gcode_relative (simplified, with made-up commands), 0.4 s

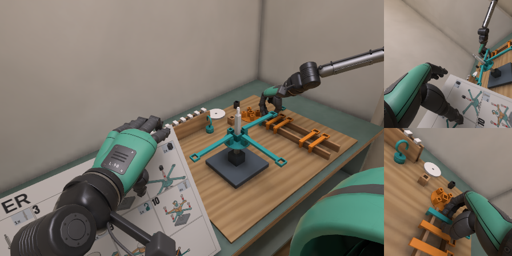R 584 -292 49, 9 0 -100, 100 2 9, 18, tips 15 30 124, 24 63 126, 6 63 125, -10 40 66, -21 39 60. L 405 250 266, 54 -39 -74, -34 70 -62, 96, tips 15 12 123, 21 -106 124, 4 -106 125, -13 -107 122, -28 -104 102. Base. Camera 75 360 565, 70 -43 -57, -57 -82 -9

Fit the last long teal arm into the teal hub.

T1 G91 G1 X0.0 Y0.0 Z0.0 A0.0 B0.0 C0.0 S0.0
T1 M100 (thumb) 0.0 8.0 0.4
T1 M100 (index) -0.8 -10.6 0.2
T1 M100 (middle) 0.0 -7.9 -0.1
